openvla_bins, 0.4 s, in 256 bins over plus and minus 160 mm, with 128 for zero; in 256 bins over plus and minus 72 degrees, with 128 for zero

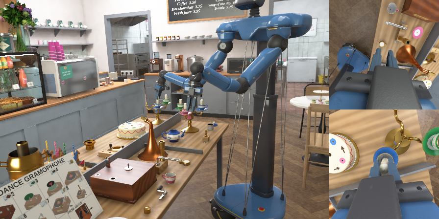R -64 -106 2415, -25 87 42, 55 -23 80, 22. L 142 -3 1486, -14 98 14, -93 -18 31, 18. Base. Camera 709, -5 -97 -23

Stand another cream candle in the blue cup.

128 132 129 128 128 128 51 128 128 128 128 128 128 48 128 128 128
